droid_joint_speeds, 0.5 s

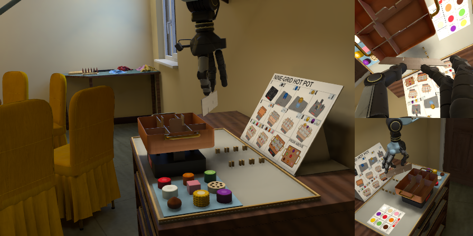R joints 37 58 63 86 -56 67 -10, 827 -17 261, 5 -1 -100, 70 71 3, 34, tips 0 -30 175, 30 97 175, 0 27 178, -30 95 176. Torso joints 587. Camera 254 -1009 424, 40 89 -23, 90 -42 -4

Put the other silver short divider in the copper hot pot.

[0.04, -0.27, -0.06, 0.29, 0.22, -0.13, 0.95, 0.87, 0.000, 0.000, 0.000, 0.000, -0.004, 0.002, 0.000, 0.000, 0.000, 0.000, 0.000, 0.000, -0.002]
